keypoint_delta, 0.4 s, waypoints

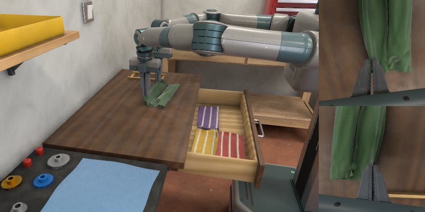R -4 476 1270, -3 100 -6, -95 -1 30, 2. L -60 480 1087, 0 100 5, 97 1 -25, 6. Base. Camera 1333, 0 45 89, 100 -1 0

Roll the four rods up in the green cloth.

R542474486471499507480496504 L536478490479502503471495506 B500500500
